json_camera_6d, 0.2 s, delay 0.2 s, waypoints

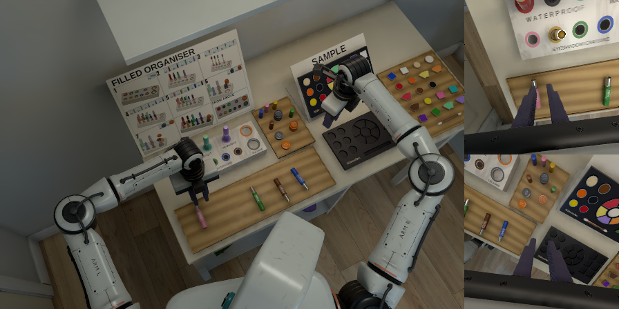R 293 -103 1228, 0 38 93, 68 -68 28, 25. L -97 135 1264, 6 53 85, 92 -37 17, 23. Base. Camera 1284, -1 -38 -92
{"right": {"position": [0.293, -0.103, 1.228], "rotation": [-0.734, -0.628, 0.259, 0.679, -0.680, 0.275], "gripper": 0.025}, "left": {"position": [-0.097, 0.135, 1.264], "rotation": [-0.398, -0.768, 0.503, 0.916, -0.366, 0.166], "gripper": 0.023}, "base": [0.000, 0.000, 0.000]}

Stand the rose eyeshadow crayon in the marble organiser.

{"right": {"position": [0.293, -0.103, 1.228], "rotation": [-0.733, -0.626, 0.266, 0.680, -0.679, 0.278], "gripper": 0.025}, "left": {"position": [-0.102, 0.166, 1.264], "rotation": [-0.328, -0.515, 0.792, 0.920, -0.364, 0.144], "gripper": 0.023}, "base": [0.000, 0.000, 0.000]}
